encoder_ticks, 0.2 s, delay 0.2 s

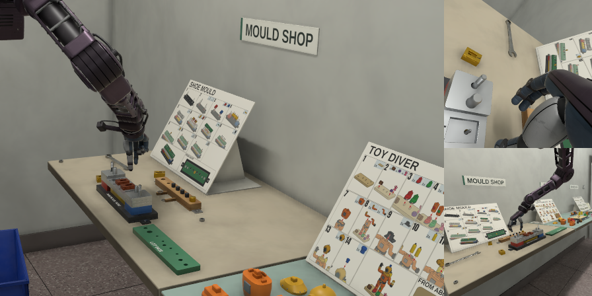R joints 7 59 -52 103 48 -25 -10, 350 -209 93, 3 -2 -100, 68 73 1, 45, tips 13 10 105, 20 68 105, 6 68 105, -9 34 55, -18 33 50. Torso joints 854. Base. Camera -599 -1531 594, 68 69 -27, 72 -69 4
2124,2720,1461,3222,2600,1765,1940,45,13,10,105,20,68,105,6,68,105,-9,34,55,-18,33,50,854,0,0,2048

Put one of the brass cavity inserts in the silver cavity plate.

2355,2665,1260,3129,3049,1628,1310,45,13,10,105,19,68,105,6,68,105,-9,34,55,-18,33,50,854,0,0,2048
